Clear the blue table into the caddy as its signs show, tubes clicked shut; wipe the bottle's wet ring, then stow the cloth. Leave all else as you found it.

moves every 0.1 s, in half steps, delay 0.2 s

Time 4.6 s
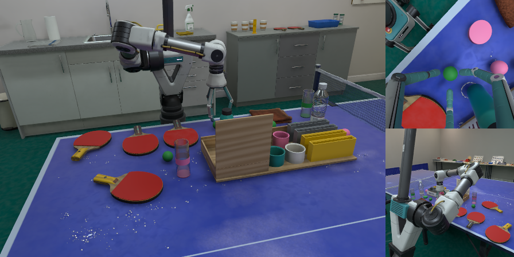C527 R521631539500600500547500412049t500469700i527515700m473516700e434539535

R502496502
R503496505
hold
hold
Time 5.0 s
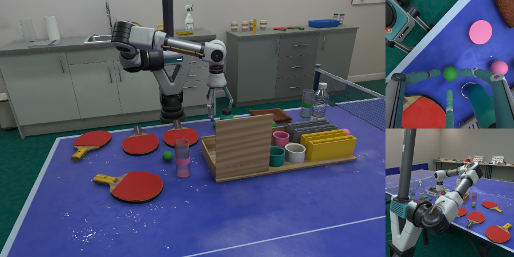C527 R521631539500600500547500412049t500469700i527515700m473516700e434539535

R502498502
hold
hold
R502506500
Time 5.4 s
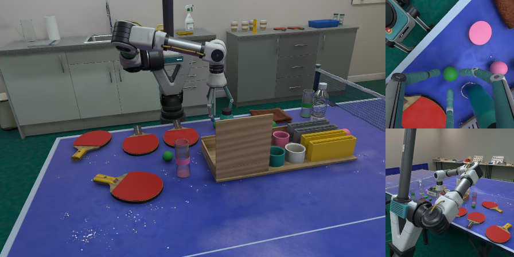C527 R521631539500600500547500412049t500469700i527515700m473516700e434539535

R502516500
R502528500
R502534502
R502532502
